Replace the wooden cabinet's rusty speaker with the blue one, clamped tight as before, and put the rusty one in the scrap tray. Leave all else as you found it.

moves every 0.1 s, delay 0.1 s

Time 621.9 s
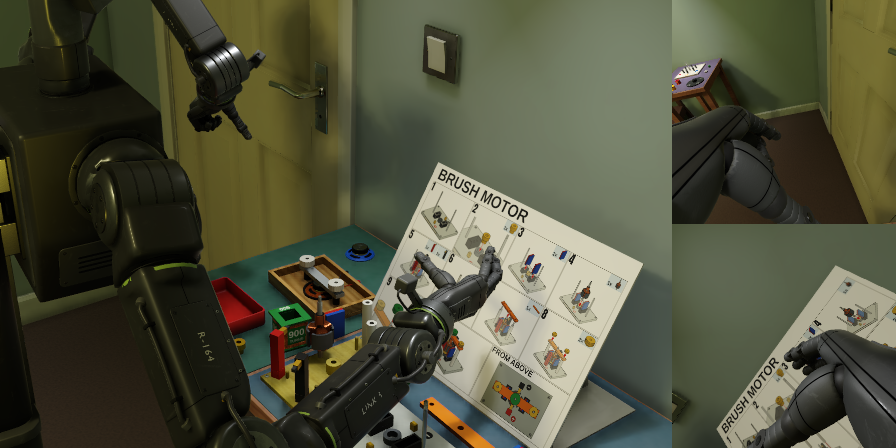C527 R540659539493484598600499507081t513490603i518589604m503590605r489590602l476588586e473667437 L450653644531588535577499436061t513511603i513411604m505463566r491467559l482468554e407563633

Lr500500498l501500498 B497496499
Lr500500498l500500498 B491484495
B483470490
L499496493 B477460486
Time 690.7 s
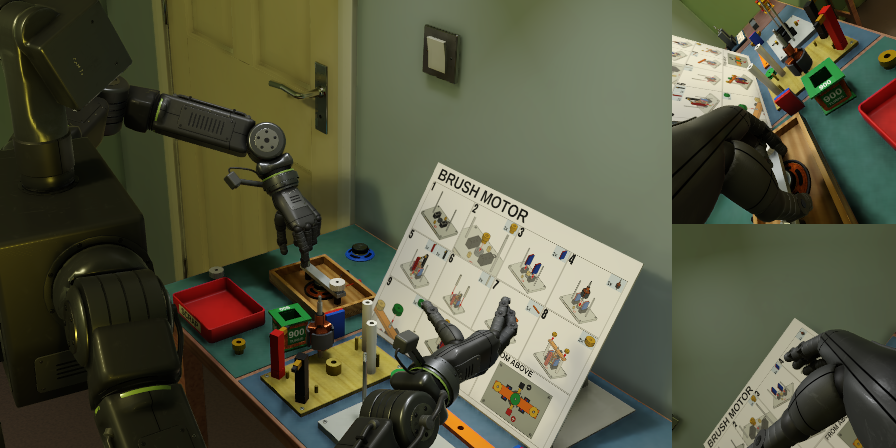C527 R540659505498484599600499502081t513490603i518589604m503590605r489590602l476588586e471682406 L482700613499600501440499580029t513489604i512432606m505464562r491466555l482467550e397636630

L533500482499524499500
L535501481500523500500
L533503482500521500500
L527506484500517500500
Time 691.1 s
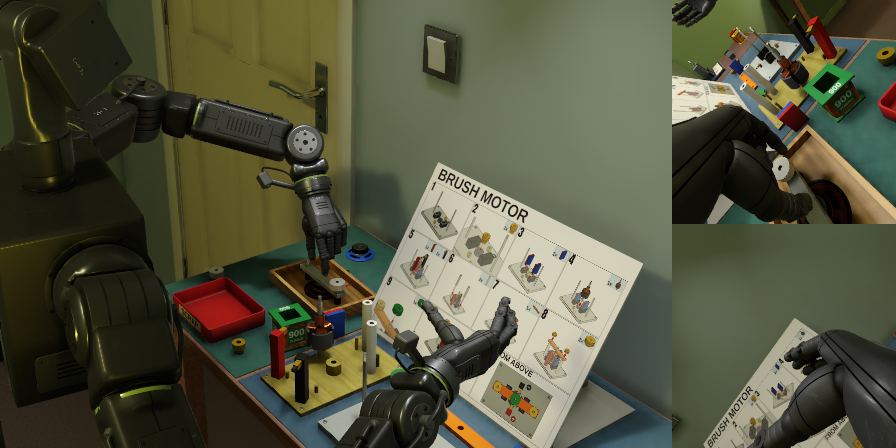C527 R540659505498484599600499502081t513490603i518589604m503590605r489590602l476588586e471682406 L491701609500600500460500592029t513489604i512432606m505464562r491466555l482467550e413638628

L519507489500512500500
hold
hold
hold
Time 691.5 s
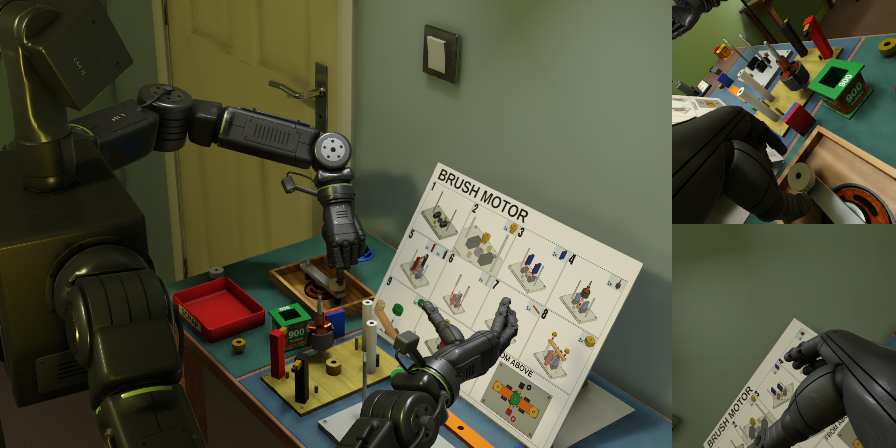C527 R540659505498484599600499502081t513490603i518589604m503590605r489590602l476588586e471682406 L499703604499600500476500597029t513489604i512432606m505464562r491466555l482467550e425640624

hold
hold
hold
L500499499
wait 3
L500505500
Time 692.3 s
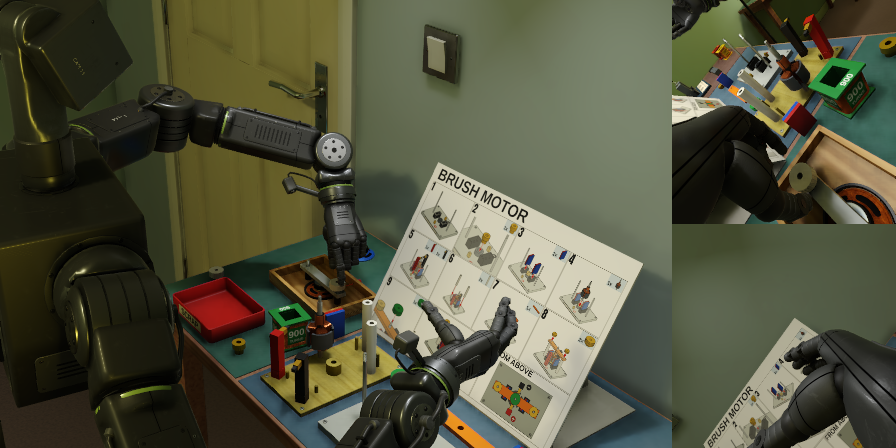C527 R540659505498484599600499502081t513490603i518589604m503590605r489590602l476588586e471682406 L499703604499600500476500597029t513489604i512432606m505464562r491466555l482467550e425640623

L500510499
L499512499
L499511499e503503498
L499509500
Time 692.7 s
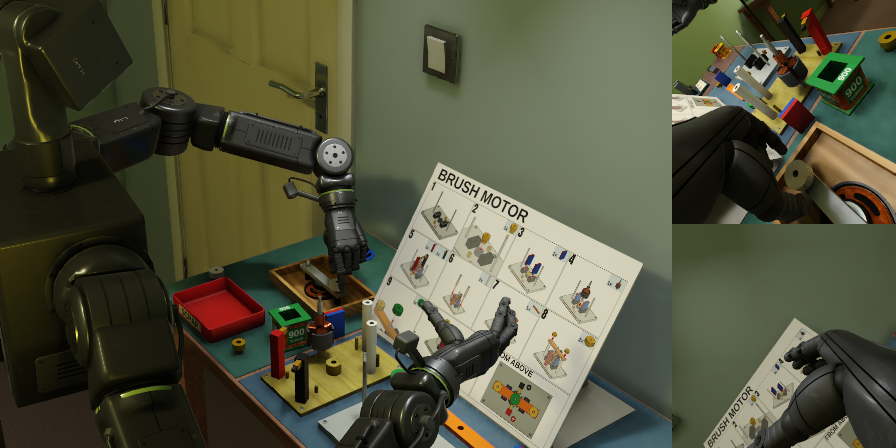C527 R540659505498484599600499502081t513490603i518589604m503590605r489590602l476588586e471682406 L499706604499600500476500597029t513489604i512432606m505464562r491466555l482467550e426641623

L499507500
L499505500
hold
hold
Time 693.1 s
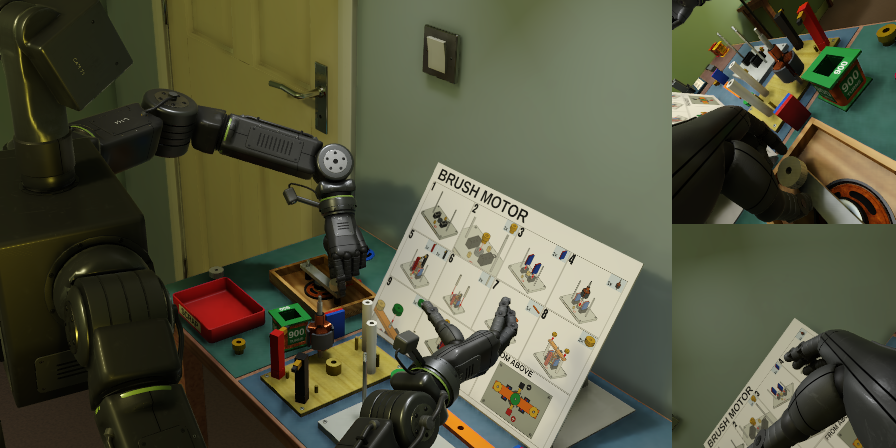C527 R540659505498484599600499502081t513490603i518589604m503590605r489590602l476588586e471682406 L499708604499600500476500597029t513489604i512432606m505464562r491466555l482467550e427642623

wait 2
L499498500t500495501i500505500
Lt500489501i500511500
Lt500489500i501512500
Lt500490500i500507500
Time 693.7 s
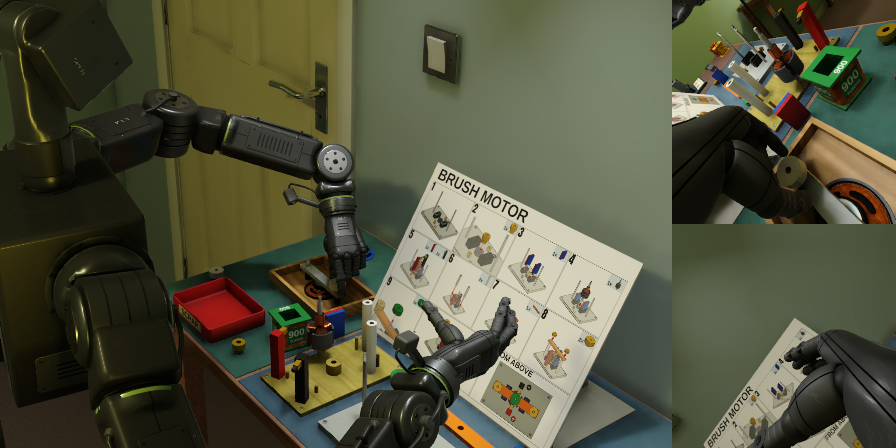C527 R540659505498484599600499502081t513490603i518589604m503590605r489590602l476588586e471682406 L499708604499600500476500597022t513484605i512437606m505464562r491466555l482467550e427642623

L499499499t500495500i500506500
Lt500497499i500506499
Lt501486495i502516494m500500498r500500499l500500499
Lt502476491i504524490m500500497r500500497l500500498
L499501500500498499500t503475491i505524490
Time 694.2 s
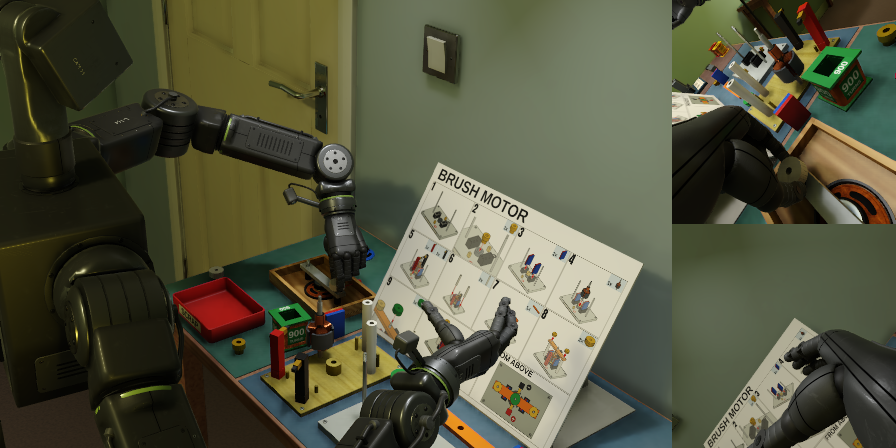C527 R540659505498484599600499502081t513490603i518589604m503590605r489590602l476588586e471682406 L499708604499600500476500597011t513478605i512445606m505464561r491466555l482467550e427642623

L499501500500495499500t503474489i505525489m500500497r500500498l501500498
L499501500500488500500t503473489r500500498l501499498
L499501500500480500500m500500497r500500498
L499501500500470500500i505526489r500500498l500500498e480493509
